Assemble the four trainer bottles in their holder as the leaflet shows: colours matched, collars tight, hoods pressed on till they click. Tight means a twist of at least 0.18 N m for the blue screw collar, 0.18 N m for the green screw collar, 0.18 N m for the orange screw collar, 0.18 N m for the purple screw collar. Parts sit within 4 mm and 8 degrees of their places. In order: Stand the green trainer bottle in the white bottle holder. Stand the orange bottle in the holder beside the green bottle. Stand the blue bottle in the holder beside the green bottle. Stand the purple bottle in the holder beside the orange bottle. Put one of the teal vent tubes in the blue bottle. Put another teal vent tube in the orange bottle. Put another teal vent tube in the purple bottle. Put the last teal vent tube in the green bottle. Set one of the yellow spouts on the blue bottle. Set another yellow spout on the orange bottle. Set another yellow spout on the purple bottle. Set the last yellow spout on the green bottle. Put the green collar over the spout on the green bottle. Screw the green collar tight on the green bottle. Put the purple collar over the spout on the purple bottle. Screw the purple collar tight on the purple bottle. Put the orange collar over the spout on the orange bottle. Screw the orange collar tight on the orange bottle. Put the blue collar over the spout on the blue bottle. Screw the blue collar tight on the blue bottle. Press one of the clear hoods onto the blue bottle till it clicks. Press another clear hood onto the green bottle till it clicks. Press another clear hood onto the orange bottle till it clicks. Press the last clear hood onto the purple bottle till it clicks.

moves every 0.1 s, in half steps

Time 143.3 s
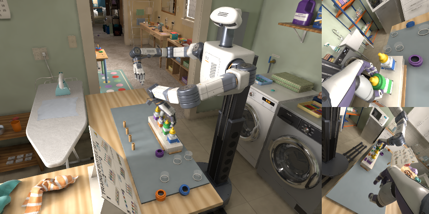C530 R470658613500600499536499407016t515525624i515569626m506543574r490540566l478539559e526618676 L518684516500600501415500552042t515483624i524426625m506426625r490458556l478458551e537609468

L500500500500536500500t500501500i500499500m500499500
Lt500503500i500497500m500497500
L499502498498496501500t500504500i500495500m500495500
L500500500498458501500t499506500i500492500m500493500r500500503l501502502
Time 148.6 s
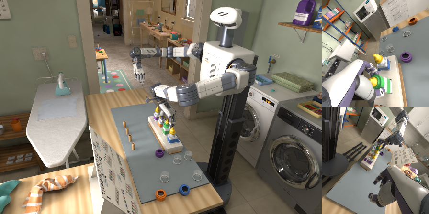C530 R470658612500600499536499407016t515525624i515569626m506543574r490540566l478539559e526618676 L517684515500600500424500564040t521482624i524428625m506426625r490457556l478458551e536609469

Lt499498500i500501500m500502500
L504500503t501501500i500498500m500499500
Lt500503500i500496500m499496500
L501490502t499501500i500499500m500499500
L499462498500496500500t499502500i500498500m500498500
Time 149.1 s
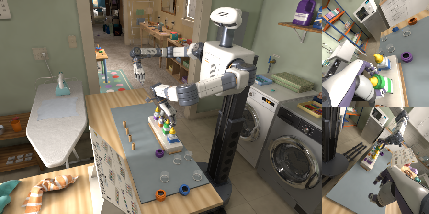C530 R470658613500600499536499407016t515525624i515569626m506543574r490540566l478539559e526618676 L518684516501600500424500565045t522484624i524425625m505423625r490457556l478458551e536608469

L496436493500488500500t497509500i500489500m500491500r500501502l500501501
L495430482500470500500t495509500m500491500r500501504l501502505e507446474
L493444474500452500500t495506500r500503505l500502504e511450469
L491466469500442500500t496502500i500497500m501498500r500501506l500500504e517472464
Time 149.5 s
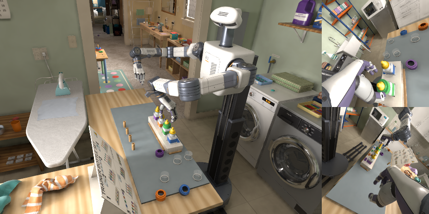C530 R470658613500600499536499407016t515525624i515569626m506543574r490540566l478539559e526617676 L517671513500600500413500550063t518492624i524415625m506415625r490459560l478460554e538599464

L492488468500440500500l500501504e521496462
L491498466500440500500r500499503l501501504
L490500467500440500500t499500500r500500502
L491502469500442500500
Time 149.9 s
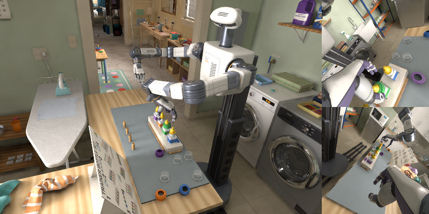C530 R470658613500600499536499407016t515525624i515569626m506543574r490540566l478539559e526618676 L515669506500600500400500510064t516493624i524414626m506414625r490459565l479461559e542600456

L492502468500442500500r500501501l500500501
L492502468500440500500e534502457
L492502468500440500500r500500501e533502460
L491502469500442500500e534504462
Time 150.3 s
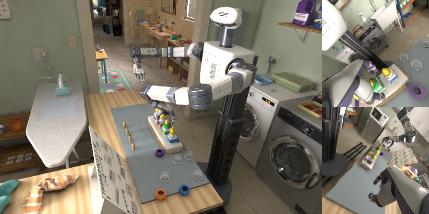C530 R470658613500600499536499407016t515525624i515569626m506543574r490540566l478539559e526617676 L513670500500600500405500468064t515493624i524414626m506414625r490460566l478461560e549601448

L492502468501442502500e540516459
L492502468501442502500e545512456
L492502468500442500500
L492502468500440500500
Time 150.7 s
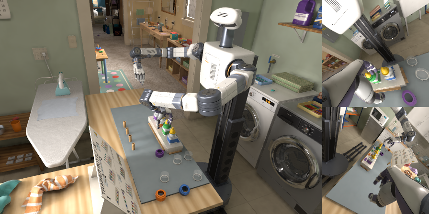C530 R470658613500600499536499407016t515525624i515569626m506543574r490540566l478539559e526618676 L511670494500600500426500433064t515493624i524414626m506414625r490460566l478461560e557603440

L491500469500440500500
L492502468501440502500
L492502468501442502500e550498467
L492502468500442500500e551494469
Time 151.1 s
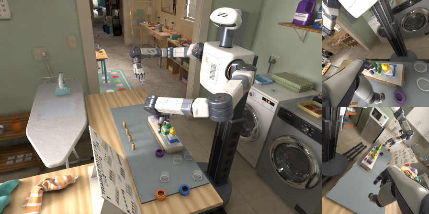C530 R470658613500600499536499407016t515525624i515569626m506543574r490540566l478539559e526618676 L510671487500600500460500408064t515493624i524414626m506414625r490460566l478461560e567604432

L491504469500442500500e544490472
L492514468500442500500
L491526469501442502500
L492554472501450502500
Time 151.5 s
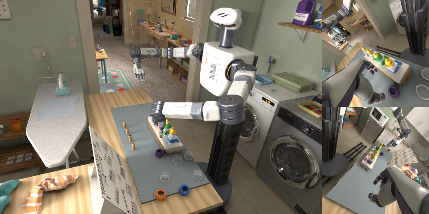C530 R470658613500600499536499407016t515525624i515569626m506543574r490540566l478539559e526618676 L508673481500600500499500400064t515493624i524414626m506414625r490460566l478461560e576603427

L495582478500460500500
L498596488500478500500e501538506
L498596496
L498588501
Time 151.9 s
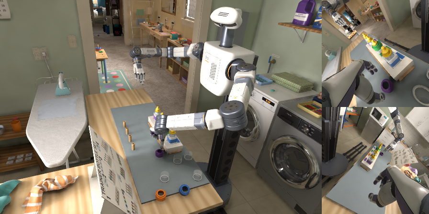C530 R470658612500600499536499407016t515525624i515569626m506543574r490540566l478539559e526617676 L507691478500600500518500402064t515493624i524414626m506414625r490460566l478461560e578611428

L501572502
L500540500
hold
hold
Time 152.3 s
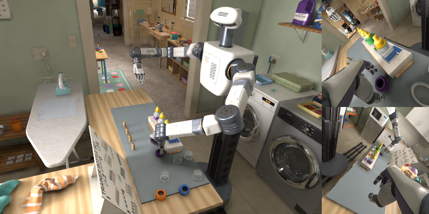C530 R470658612500600499536499407016t515525624i515569626m506543574r490540566l478539559e526618676 L507700478500600500518500402064t515493624i524414626m506414625r490460566l478461560e577616430

hold
hold
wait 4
L499516498
L498532496t500495500i500504500m500505500
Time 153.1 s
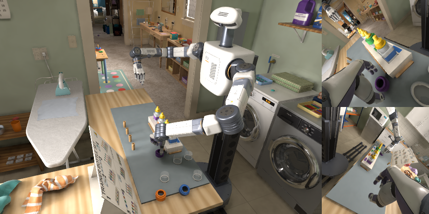C530 R470658613500600499536499407016t515525624i515569626m506543574r490540566l478539559e526618676 L507701478500600500518500402064t515493624i524414626m506414625r490460566l478461560e577617430

L499540498499498498500
L499532498t500495500i500505500m500505500e493514508
L500520500t500496500i500505500m500505500e496504505
Lt500496500i500505500m500505500e496500502
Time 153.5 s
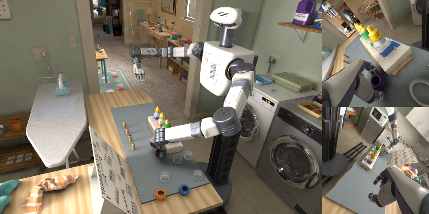C530 R470658613500600499536499407016t515525624i515569626m506543574r490540566l478539559e526618676 L507707477500600500519500402053t515488624i524419626m506420625r490460566l478461560e575620431

Lt500496500i500505500m500505500
Lt500496500i500505500m500505500
Lt500496500i500505500m500505500
Lt500501500i500506500m500500499
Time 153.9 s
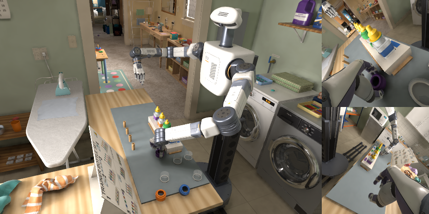C530 R470658613500600499536499407016t515525624i515569626m506543574r490540566l478539559e526618676 L507707478500600500519500402045t515485625i524425626m506426626r490460566l478461560e575620432

Lt500494499i500503499m500503499r500500499
L500482500t500486498i499504499m500505498r500500497l501500498
L499452503t501480497i499506499m500508498
L498422510500494500500i499508499r500500497l501499497
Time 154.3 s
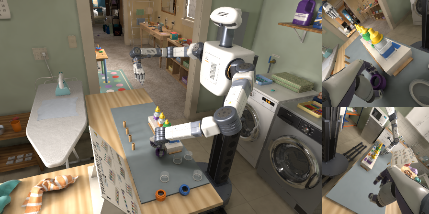C530 R470658613500600499536499407016t515525624i515569626m506543574r490540566l478539559e526618676 L507704478500600500519500402042t515483624i524426625m506426625r490460564l479461558e576618430

L498404526500488500500i499510498m500510498r500500497e514444479
L497406547500476500500r500500497l501500497e509438482
L496416570500464500500t502482497r500500497l500500498
L494436584500456500500
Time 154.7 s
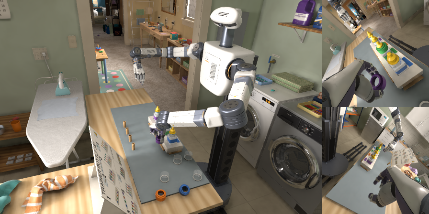C530 R470658613500600499536499407016t515525624i515569626m506543574r490540566l478539559e526618676 L506685486500600499534499406042t515483624i524426625m507427625r490460560l479461555e578606427

L493452590502456499500r500499497l500500498
L493466587502456499500
Re500498500 L496470583502456499500r500499498l500499498e462470518
L496470583502458499500e465504520
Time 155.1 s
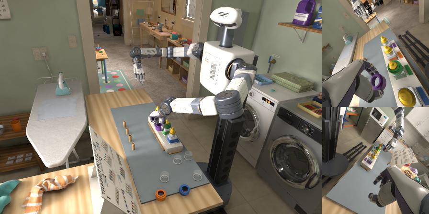C530 R470658613500600499536499407016t515525624i515569626m506543574r490540566l478539559e526618676 L505677503500600499560499420042t516483625i524426625m507427625r490459558l479460553e571598429

L497470585500456500500r500499498l500499499e466532522
L494468591500450500500e454544533
L490462602501446502500e433538553
L488462608501444502500r499499499l500499499e417530570
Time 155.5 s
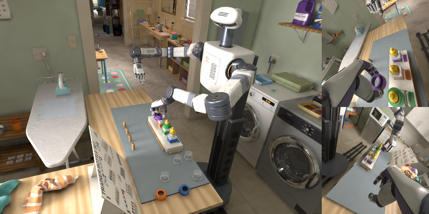C530 R470658612500600499536500407016t515525624i515569626m506543574r490540566l478539559e526617676 L504671522501600500583499444042t516483625i524426625m507427625r490458556l478459552e562605436

L490460611501442502500
L491462608500442500500
L494468605500444500500
L494488600500448500500e420514628
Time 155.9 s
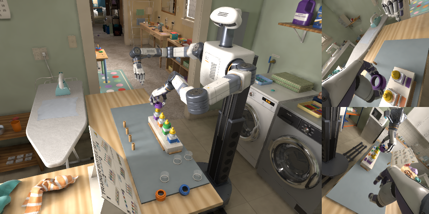C530 R470658613500600499536499407016t515525624i515569626m506543574r490540566l478539559e526618676 L503663544500600500598500480042t516483625i524426625m507427625r490457555l478458551e544609456

L495512586500456500500
L497540551498474501500
L499550519498488501500
L500532500
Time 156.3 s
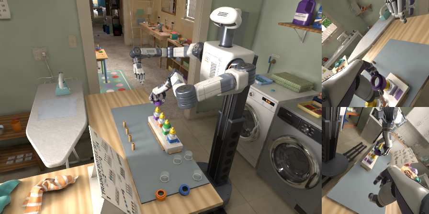C530 R470658613500600499536499407016t515525624i515569626m506543574r490540566l478539559e526618676 L502669556500600500600500502042t516483625i524426625m507427625r490457555l478458551e536615473

hold
hold
hold
hold
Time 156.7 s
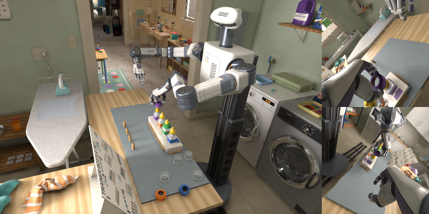C530 R470658612500600499536499407016t515525624i515569626m506543574r490540566l478539559e526618676 L502670555500600500600500502042t516483625i524426625m507427625r490457555l478458551e536615473

hold
L498504501497500499500
L498510501495500498500
L499520503
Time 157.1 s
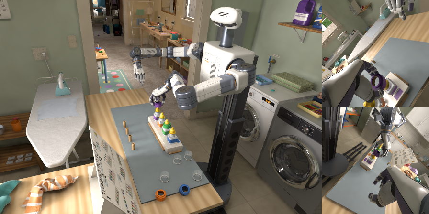C530 R470658612500600499536499407016t515525624i515569626m506543574r490540566l478539559e526618676 L502671555500600498600500502042t516483625i524426625m507427625r490457555l478458551e536615474

L499530503
L501536502
L500536500
L500532500e502510504
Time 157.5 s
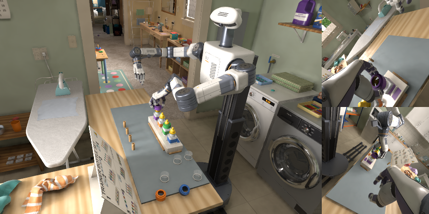C530 R470658613500600499536499407016t515525624i515569626m506543574r490540566l478539559e526618676 L502677556501600497600499502042t516483625i524426625m507427625r490457555l478458551e537619475

L500528500
L500522500
L500516500
L501512497
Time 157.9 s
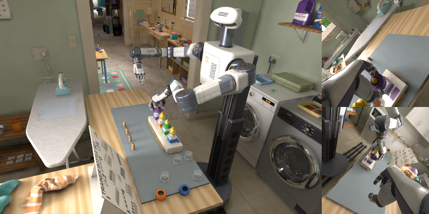C530 R470658613500600499536499407016t515525624i515569626m506543574r490540566l478539559e526617676 L502682556501600497600499502042t516483625i524426625m507427625r490457555l478458551e537621475

hold
hold
hold
L499502503500544500500
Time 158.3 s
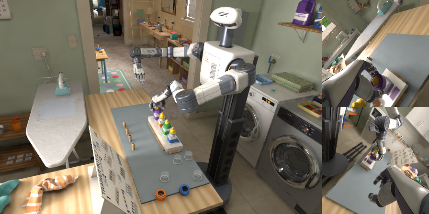C530 R470658613500600499536499407016t515525624i515569626m506543574r490540566l478539559e526617676 L502682556501600498600500502042t516483625i524426625m507427625r490457555l478458551e537621475

L499502503500588500500e512456442
L502502499500612500500t500482497i499508499m499509497
L502504499500612500500e506426452
L501502502502596499500
